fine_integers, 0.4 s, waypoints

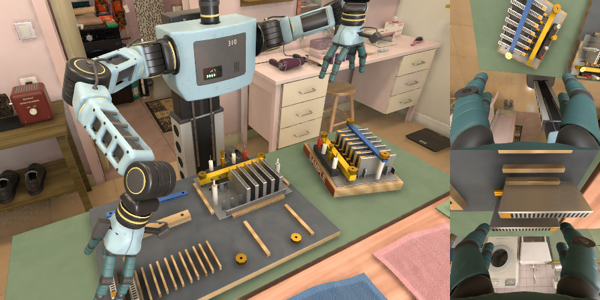R 538 -537 96, -5 -56 -82, 100 -9 0, 109, tips 18 -63 131, 19 63 132, -19 63 131, -19 -63 132. L 407 245 292, 0 0 -100, 0 -100 0, 112, tips 19 66 131, 19 -66 131, -19 -66 131, -19 66 131. Base. Camera 964 -510 607, -71 43 -56, 53 85 -3
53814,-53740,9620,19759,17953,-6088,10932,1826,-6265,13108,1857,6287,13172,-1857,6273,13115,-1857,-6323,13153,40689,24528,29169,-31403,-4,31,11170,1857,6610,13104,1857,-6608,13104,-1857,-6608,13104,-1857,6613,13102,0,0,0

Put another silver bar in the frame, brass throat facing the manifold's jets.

53795,-53713,9327,19755,17962,-6072,10742,1825,-6040,13089,1857,6336,13071,-1857,5644,13115,-1857,-5673,13148,40673,24519,29174,-31413,-5,12,11170,1857,6610,13104,1857,-6608,13104,-1857,-6608,13104,-1857,6614,13101,1,-2,0
